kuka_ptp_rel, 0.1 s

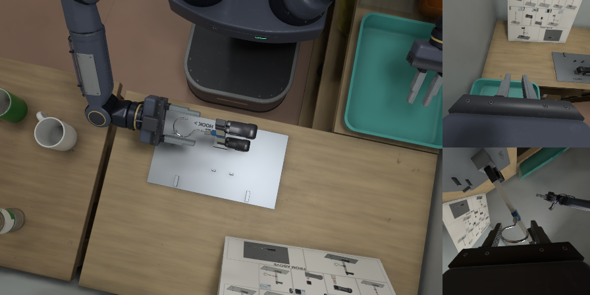R joints 8 47 -3 91 71 84 -114, 512 -60 164, 0 100 0, -91 0 41, 62. L joints 55 -20 2 121 46 42 93, 353 431 237, 77 0 -64, -1 -100 -1, 24. Torso joints 420. Base. Camera 658 45 1104, -12 -3 -99, -21 98 0

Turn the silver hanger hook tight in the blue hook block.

R: PTP_REL {A1 -0.25, A2 -0.47, A3 -0.26, A4 0.31, A5 -0.06, A6 -0.21, A7 -9.81}
L: PTP_REL {A1 0.08, A2 -0.09, A3 0.09, A4 -0.14, A5 -0.15, A6 0.17, A7 0.25}
SET_torso({t1 -1.2})
